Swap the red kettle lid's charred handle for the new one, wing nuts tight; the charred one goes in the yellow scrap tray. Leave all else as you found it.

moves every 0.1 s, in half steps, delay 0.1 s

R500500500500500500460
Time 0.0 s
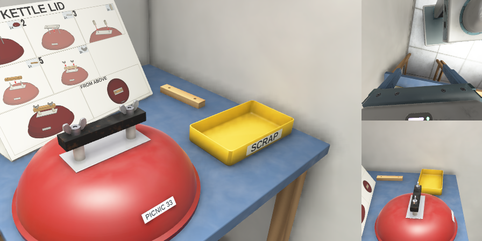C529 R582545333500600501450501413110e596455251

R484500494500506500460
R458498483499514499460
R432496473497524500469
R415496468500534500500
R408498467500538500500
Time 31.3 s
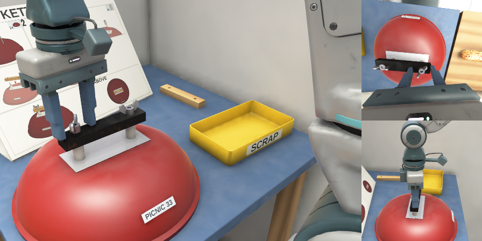C529 R461564359500600500448500414046e518459311

R500498500499404501500
R500498500500398500460
R501500499500398500500
R500500500499398501500
R500500497499396501500
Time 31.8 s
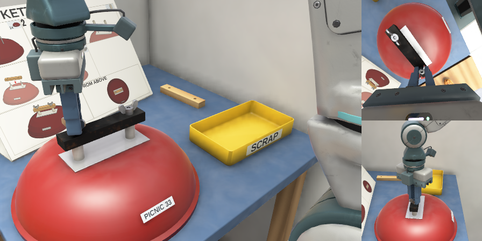C529 R461564360500600500538500407014e520459313

R500500497500396500500
R500500497500396500500
R501498499499396501500
R501498499499398501500
R501496499499398501500
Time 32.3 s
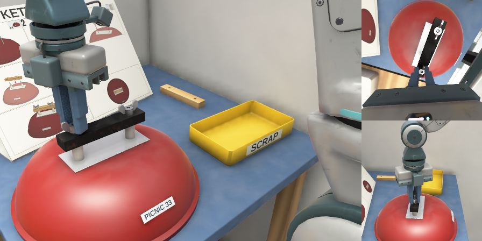C529 R461564359500600500598500478014e521459314

R500496500500404500500
R501498499500440500500
R501500499500478500500
R501500501
hold
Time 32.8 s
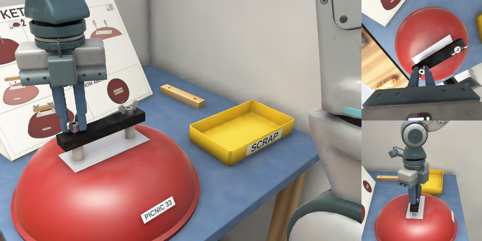C529 R461563359500600500597500525014e522459315

R501496501
R503480503500508500500
R506462508500514500500
R515458522500524500500
R523464537500534500500
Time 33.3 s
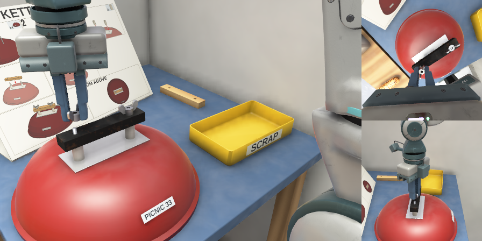C529 R463557362500600500599500514014e524458313

R529476548500538500500
R533486552500538500500
R533494552500538500500
R532498554500538500500
R533500555501540499500
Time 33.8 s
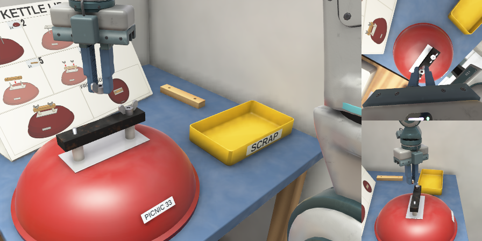C529 R472553375499600500598500479014e526459316

R533504555501540499500
R533506552500538500500e491508522
R533510552500538500500
R532516551500538500500
R532522551500538500500
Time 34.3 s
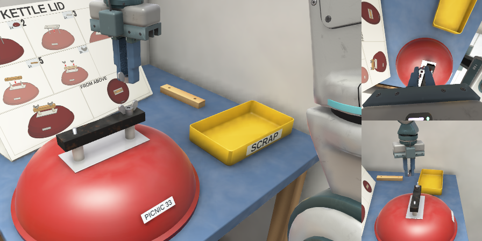C529 R481556390500600500583500445014e524461322

R530528550501538499500
R529532546501538499500
R526538543500538500500
R526542540500538500500
R523546537500538500500
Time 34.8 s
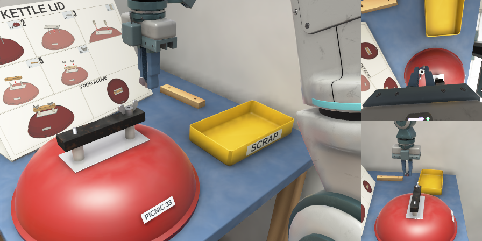C529 R489565402500600499559499419014e522465332

R523546534501538499500
R520550532501538499500
R517552529500538500500
R515556525500540500500
R516558521500540500500
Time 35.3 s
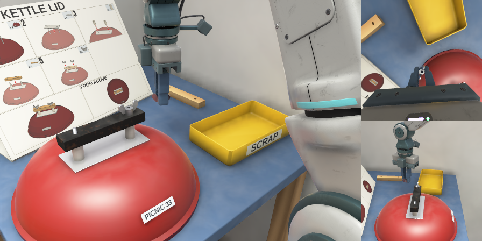C529 R494579410500600499525499403014e518472341

R512558516501538501500
R509560514503538500500
R506560508501536499500
R503556506500534500500
R501542501500522500500
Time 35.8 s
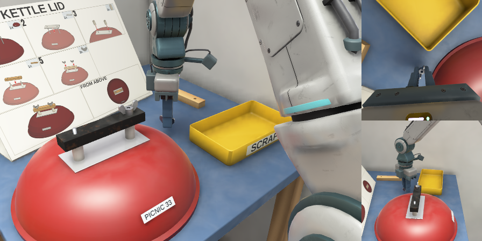C529 R496595414500600500491500400014e513479349

R501528501500510500500
R500514500
hold
hold
R500500500500500500532
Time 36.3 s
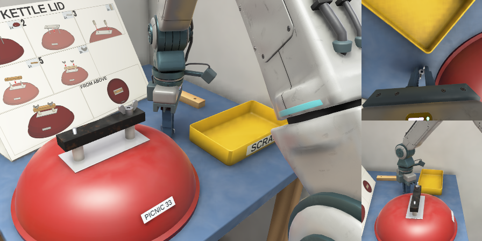C529 R496599414500600500486500401014e512481351

hold
hold
hold
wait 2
R498480496500512500500
R497462494500526500500
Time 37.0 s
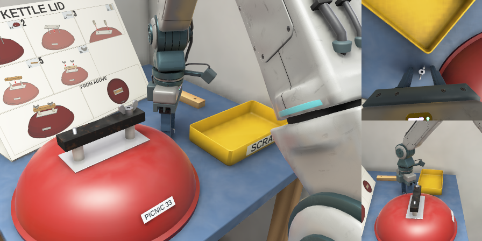C529 R496599414500600500485500401046e512480350

R495454490500534500500
R495458487499536499500
R494460483499536499500
R492460482500538500500
R492462482500538500500
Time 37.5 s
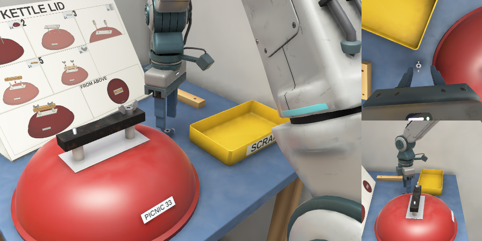C529 R495587410500600500455500411046e511474342

R494462480500538500500e489482465
R492462479499536499500e490482464
R489462476499536499500
R491464478500538500500
R491462478500538500500
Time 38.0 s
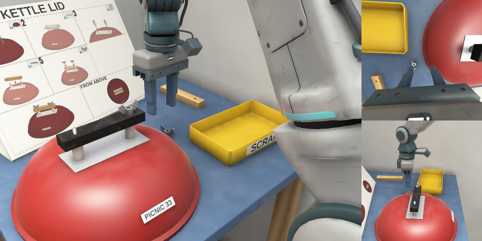C529 R492577405500600500426500432046e510469332

R491462478499538499500
R492464479499536499500
R491464478501536499500
R489464476501538499500
R489464476500538500500
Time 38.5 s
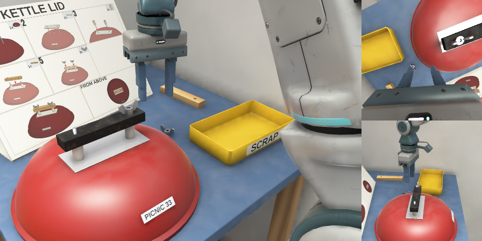C529 R490566398500600500407500462046e511465324

R489466474500536500500
R490466472500536500500
R486468471499538499500
R486472471499538499500
R486476468500536500500
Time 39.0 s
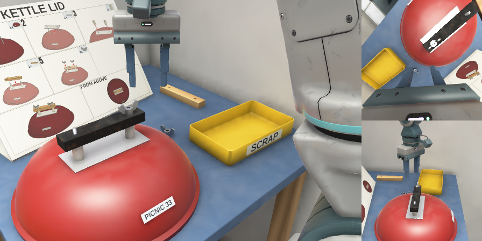C529 R486557391500600500400500497046e514461316

R486480462500536500500
R484486461500538500500
R483494460500538500500
R484500461500538500500
R486512465499536499500
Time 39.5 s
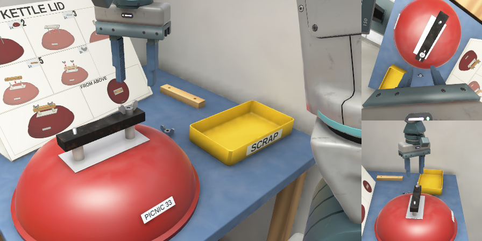C529 R482554381500600500405500532046e518459308

R489520474499532499500
R494516486500520500500
hold
R501500499
hold
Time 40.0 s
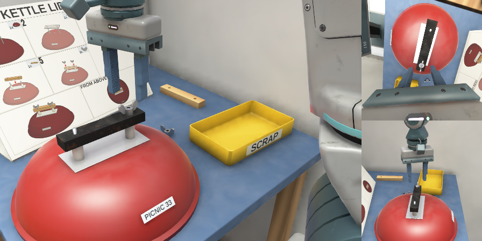C529 R480557376500600500413500549046e518458307

hold
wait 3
R499516499500502500500
R499532499
R499538499
R499532499
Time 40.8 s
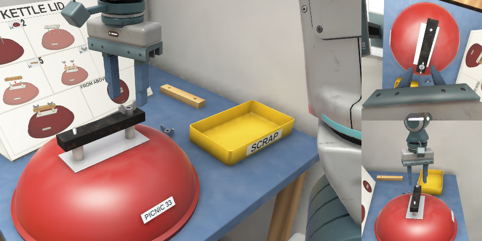C529 R480561376500600500413500550046e515459309

R500518500
R500506500
hold
hold
R500500500500500500460
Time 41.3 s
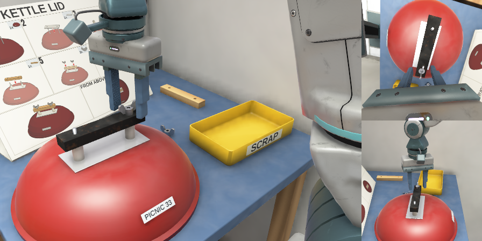C529 R480565376500600500413500550046e514460309

R500500500500500500460
R500500500500500500460
hold
hold
hold
R500500500500456500500
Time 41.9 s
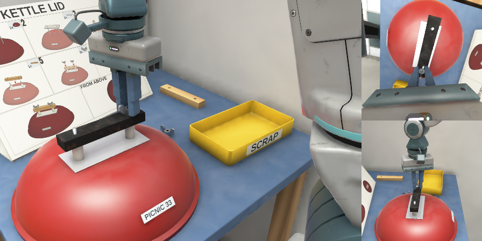C529 R480565376500600500413500550014e514460309

R500500500499410501500
R500500500499392501500
R499500501500392500500
R499500501500392500500
R499500501500390503500
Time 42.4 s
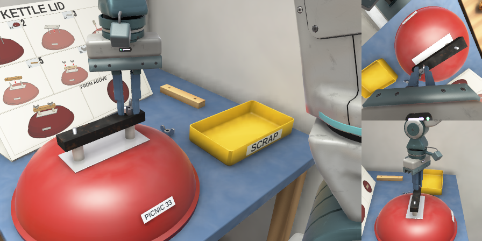C529 R480565376500600500408500460014e517459311

R499500501500390503500
R499500501499392501500
R499500501499392501500
R497500500500392503500
R497500500500392503500
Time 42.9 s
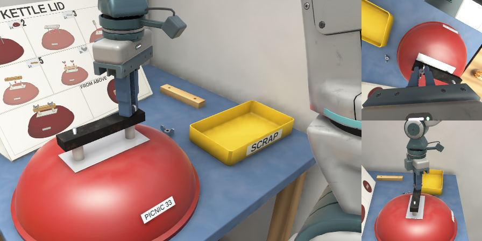C529 R480565376500600500485500401014e520459313

R497500500499392501500
R497500500499392501500e503500500
R499500499499390501500
R499500499499390501500
R499500499499392501500
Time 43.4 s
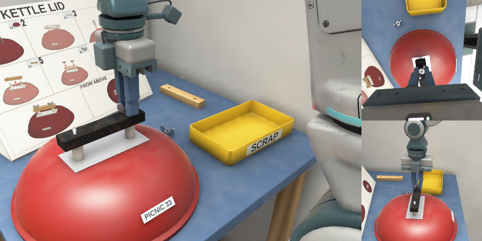C529 R480565376501600500577500436014e521459314

R499500499499392501500
R499500499499392501500
R499500499499392501500
R499500499499398501500
R499500499499436501500
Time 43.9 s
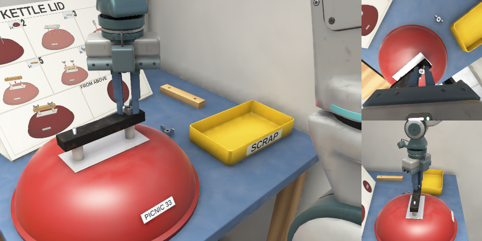C529 R480565376501600500596499529014e523459316

R499500499499476501500
hold
hold
R499500499499546501532
R499500499500592500500
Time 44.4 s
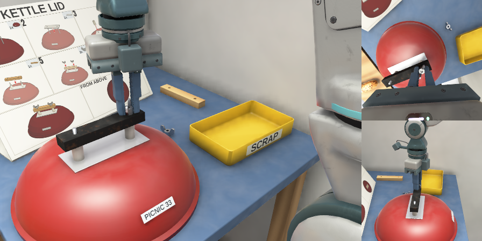C529 R480565376500600500596500527019e523459316

R500500500500610500500
R503500500500610500500
R503500500500608500500
R500500500499608499500
R499500501500610497500
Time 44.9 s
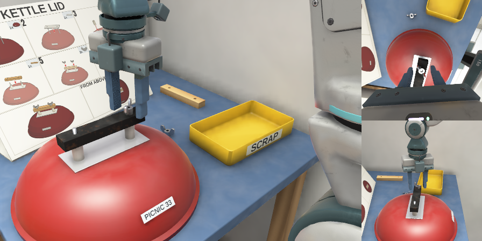C529 R480565376500600500574500432046e522459314

R501500501500610497500
R500500500501608499500
R500500500500608500500e487500491
R500500500500608500500
R500500500501608499500
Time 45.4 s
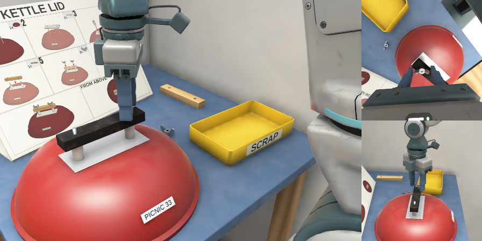C529 R480565376500600500481500402046e519459312

R500500500500610497500
R500500500499610499500
R500500500500608500500
R501500499500608500500
R500500500501608499500
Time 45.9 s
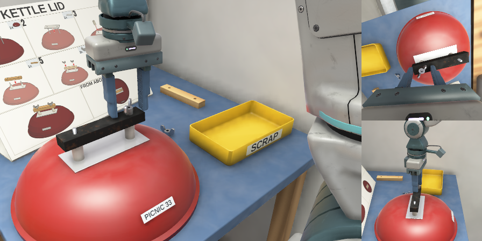C529 R480565376500600500406500465046e517459311

R500500500501608499500
R500500500500608500500
R500500500500610500500
R500500500499610499500
R500500500499608499500e481504488
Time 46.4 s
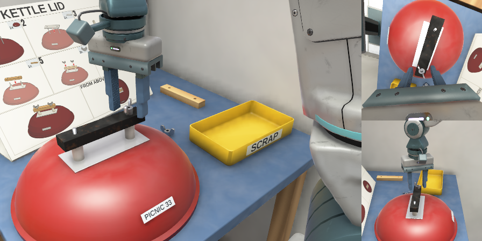C529 R480565376500600499421500562046e514460309

R500500500501608499500
R500500500501608499500
R500500500501608499500
R500500500500608500500
R500500500500608500500
